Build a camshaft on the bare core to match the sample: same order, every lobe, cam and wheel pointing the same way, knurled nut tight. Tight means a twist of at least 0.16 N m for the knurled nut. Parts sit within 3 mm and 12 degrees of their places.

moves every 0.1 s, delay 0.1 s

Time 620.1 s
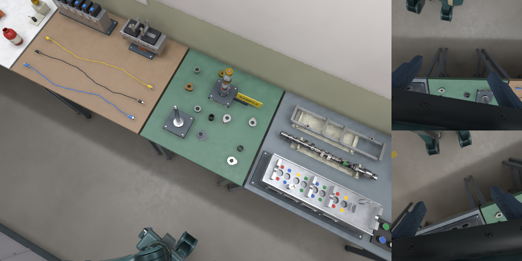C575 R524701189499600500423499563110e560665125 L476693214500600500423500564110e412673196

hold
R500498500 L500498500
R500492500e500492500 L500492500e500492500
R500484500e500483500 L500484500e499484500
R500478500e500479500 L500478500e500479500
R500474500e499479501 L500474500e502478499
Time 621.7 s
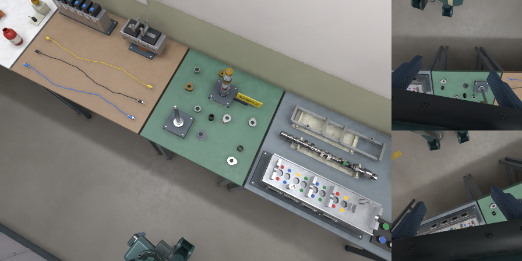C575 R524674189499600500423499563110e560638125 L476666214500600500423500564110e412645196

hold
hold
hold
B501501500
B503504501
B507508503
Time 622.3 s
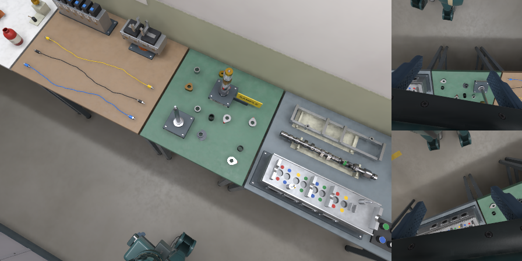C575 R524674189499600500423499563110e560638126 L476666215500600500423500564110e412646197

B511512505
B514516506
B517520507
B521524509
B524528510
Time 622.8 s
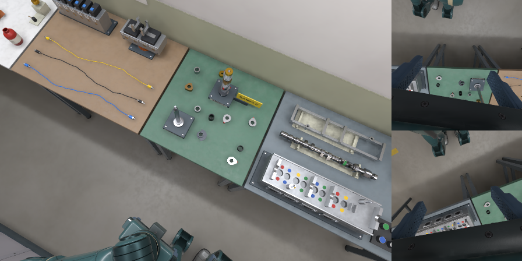C575 R520674203499600500421499561110e558638141 L471666227500600500421500562110e408646207

B526531511
B527533512
B529534512
B531536513
B532537514
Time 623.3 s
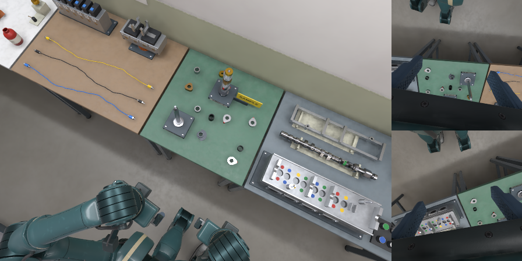C575 R512674228499600500418499558110e552638168 L462666250500600500418500558110e400646227

B532538514
B532538513
B531537513
B530536513
B529534513
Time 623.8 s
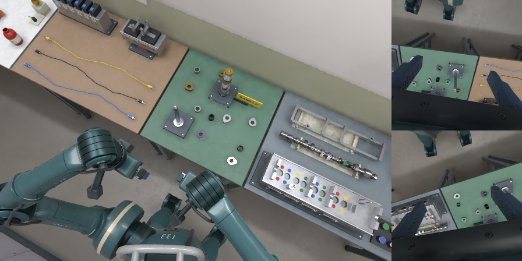C575 R501674256499600500415499553110e545638197 L450666275500600500416500554110e389646249

B528532512
B526530511
B523527509
B520523508
B517519507
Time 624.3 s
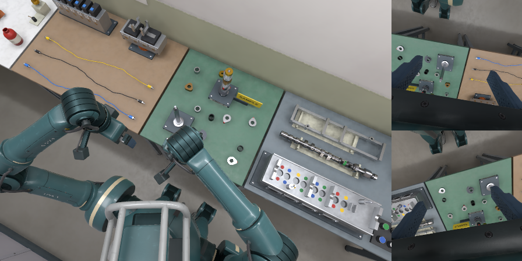C575 R492674277499600500413500550110e538638220 L440666294500600499414500550110e381646265

B514516506
B510512504
B506508503
B503503502
B508503501
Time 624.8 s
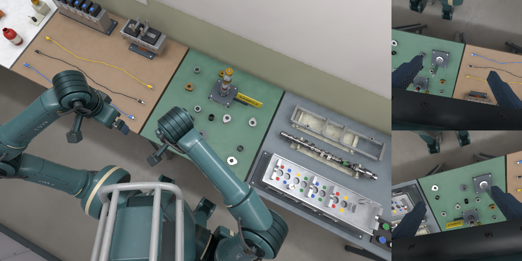C575 R489674284499600500413500549110e535638228 L436666301500600499413500549110e377646271

B520506502
B534511504
B545516505
B551518506
B551517506
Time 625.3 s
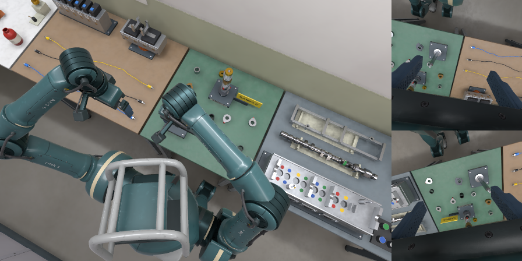C575 R491674304499600500412499547110e539638249 L439666320500600500412500548110e380646290

B544515505
B533512504
B518507503
hold
hold
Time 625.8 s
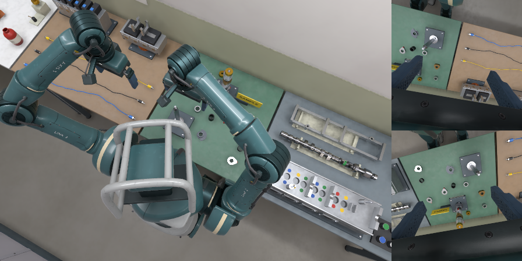C575 R493674321499600499411500546110e541638266 L440666336500600499411500546110e382646304

hold
hold
hold
hold
hold
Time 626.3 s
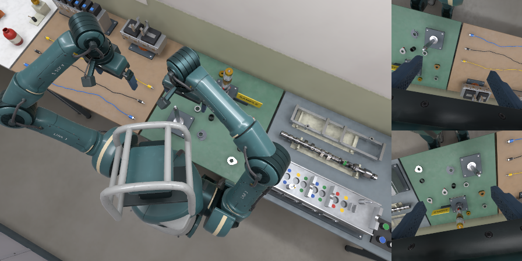C575 R493674320499600500411499546110e541638265 L440666335500600500411500546110e382646304

R502514500498498501496 L500510507499496501500e497505511
R504530500495497502489 L499521515498491501495e494509518
R508542501492495503500 L498532523497487501500
R510548499490494504490e522515517 L497538527496484501492
R511551498488493505500e521518520 L495541528496482501500
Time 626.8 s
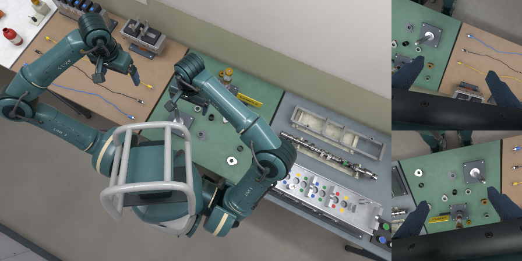C575 R496691320495599489408500540090e549643271 L439679344499600495404500529102e379650311

R512551498487492505488e519521523 L493541528496482501495
R512551499487492505500e517524525 L492540527496482500500
R512551499487492504488e515527526 L491539525496482500495
R512551500486492504500e511529528 L490537524496483500500
R511550500486493504490e507531529 L489535523496483500495
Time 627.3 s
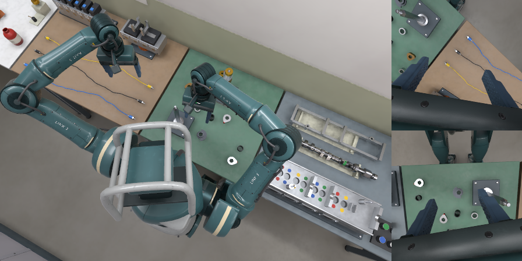C575 R502720319490592463403500525068e557657285 L435701358501599486400500496092e376656319

R509550501487493503500e503533529 L489533521496482499500
R507551502487493502493e499536529 L490531519496482499495
R505551503488494502500e495538528 L490528517495483499500
R504551504489494502496e492539527 L491525516495483498495
R503551503489494501500e488541526 L492521513496483498500
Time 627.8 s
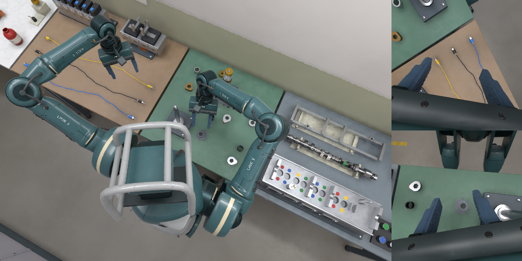C575 R506748320492580440401499513048e557677300 L429717368509597478407500463077e374662324

R501551503488493501500e484544524 L493518511496483498496
R500551502488492501500e480546521 L495515509496483497500
R500549501489492500500e478548518 L497512508496483497495
R500540500490493500500e483547512 L499508507496482496500
R500529500492494500497e488540506 L501505504496482496496
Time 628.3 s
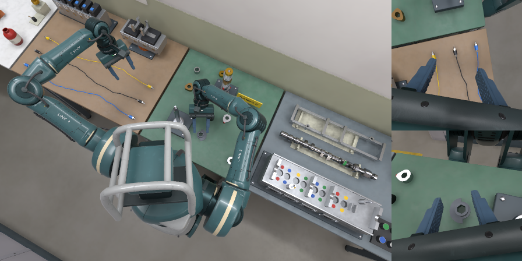C575 R506774321500564423400500499048e547703311 L427725373522594475425500434068e371666326

R500516500 L502502503497483496500
L503500502497483496497
R500500500 L505498501496483495500
L507497500496483495497
L508495499497483495500
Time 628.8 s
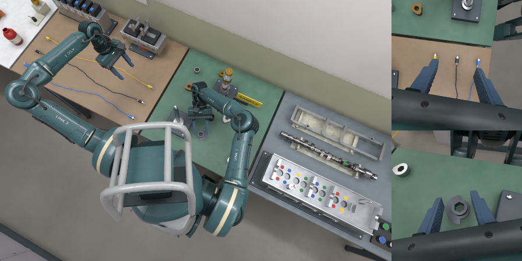C575 R506779321503562422400500496045e545708312 L429725374537590478450500413058e367669323

L508494499498483494500e494499488
L509493499499483494500
L510492499499483494496
L510492499498483494500
L509492499498483494500
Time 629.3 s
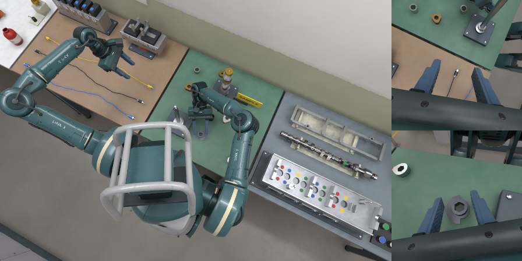C575 R506778321503562422400500496045e545708312 L435721373552585490481500402054e364668316

L509493499499483494500
L510494500500483494497
L509495501501483495500
L508496501501483495500
L508498502501483494500e502489483
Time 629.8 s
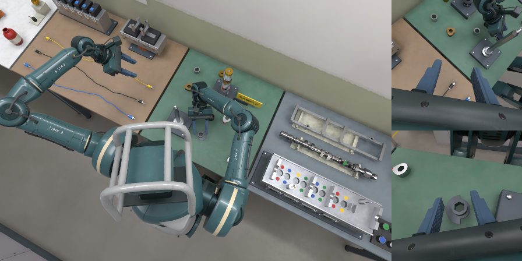C575 R506778321503562422400500496045e545708312 L440718373561579509514500401051e363666307

L507500504501483494500
L505503505501483495500
L503505506502484496500
L501505505502487497500
L500504504501491497500
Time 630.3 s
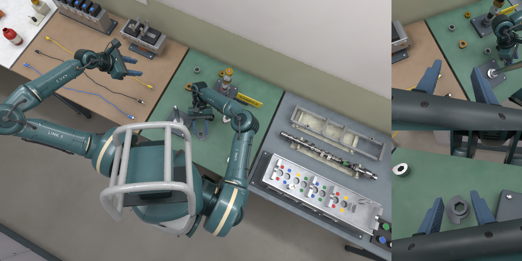C575 R506778321503562422400500496045e545708312 L442720375562573529543500410051e365660300

L500502503501495498500
L500501501
hold
hold
R500506499
R501511499500499500500
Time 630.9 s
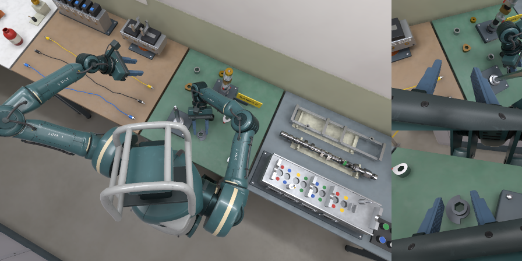C575 R506779321503562422400500496045e545709312 L442720376562571533547500411051e366659300

R501512499
R500511499
R500510499
R500508500
R500505500
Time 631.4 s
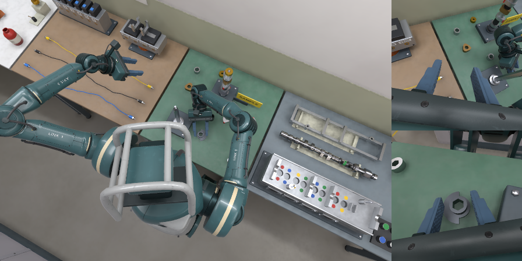C575 R506785320503562421400500496045e544713312 L442720376562571533546500411051e366659300

hold
hold
R500500500500500500478
hold
hold
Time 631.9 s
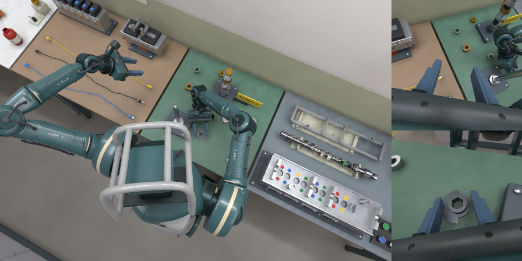C575 R506786320503562422400500495039e544713312 L442720376562571533546500411051e366659300

hold
hold
hold
R500498500500501500500
R500492501500503500500
R499487501500506500500
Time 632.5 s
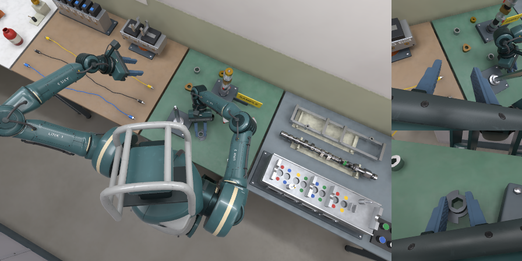C575 R506785320502562422400500497029e545712312 L442720376562571533546500411051e366659300

R499488499500511500500
R500492497499515500500
R501494494499517500500
R501494492500518500500
R501493490500518500500
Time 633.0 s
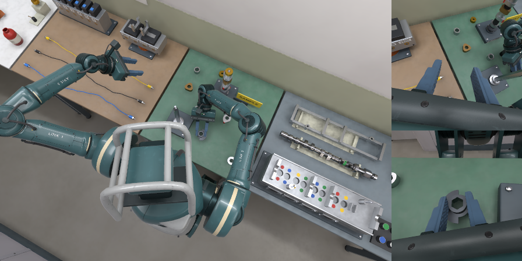C575 R506780318483562423402500521029e557709308 L442720376562571533546500411051e366659300

R502493489500517500500
R503494488500517500500
R504494487500517500500
R506495488499517501500
R507496490499517501500
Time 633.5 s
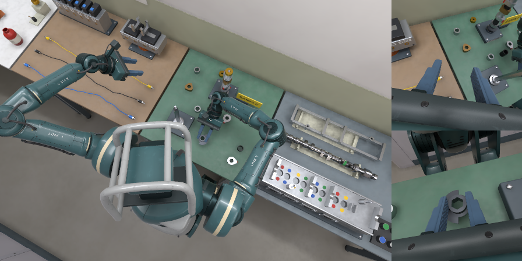C575 R508777312459562433415500552029e574705298 L442720376562571533546500411051e366659300

R508497493500517500500
R509498495500517500500e523491477
R511500499500517500500e521495478
R511501503500517500500e519500479 L500500500
R511503506500518500500e517500479
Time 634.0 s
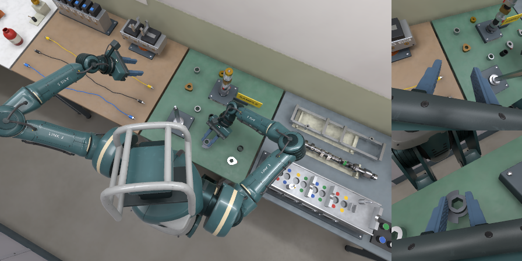C575 R513776310439562450436500577029e586702285 L442720376562571533546500411051e366659300

R510505507500518500500e515501480
R510504509500517500500e513503482
R509504510500517500500e511504484
R507506510500517500500e510503484
R506506509500517500500e508502486
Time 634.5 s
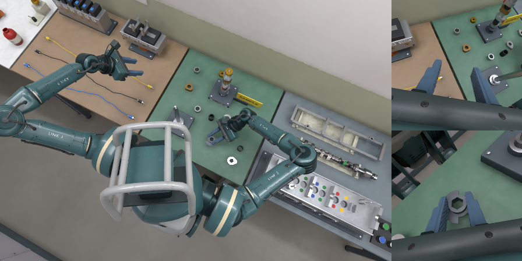C575 R518778314426562473465500594029e593704275 L442720376562571533546500411051e366659300

R505505507500517500500
R503505506500516500500
R501505504500513500500
R501503502500510501500
hold
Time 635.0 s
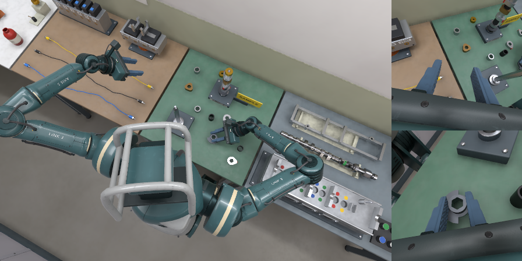C575 R520781317421562495493500600029e597705268 L442720376562571533546500411051e366660300

R500500500500501500500
hold
hold
R500505500
R500509500
